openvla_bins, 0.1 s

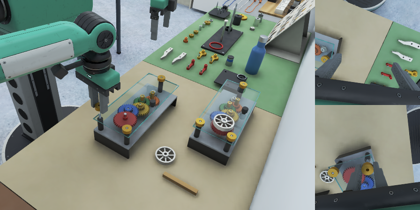R -154 1 696, -10 75 65, -78 -47 42, 24. L 10 -265 923, -8 76 65, 36 -58 73, 110. Base. Camera 605, 9 -75 -65

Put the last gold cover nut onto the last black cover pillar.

127 131 131 128 128 128 1 128 128 128 128 128 128 254 128 128 128
